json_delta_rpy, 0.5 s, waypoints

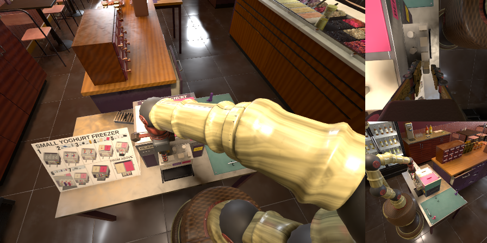R 321 193 281, 0 -1 -100, -100 1 0, 26. Base. Camera 44 178 888, 57 -12 -81, -21 -98 0

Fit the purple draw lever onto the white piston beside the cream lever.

{"arm": {"position": {"x": 2.2, "y": -2.8, "z": 24.9}, "rotation": {"roll": 0.0, "pitch": 0.1, "yaw": 0.5}, "grip": 0.23}, "base": {"forward": -0.1, "left": -0.2, "turn_left": 0.0}}
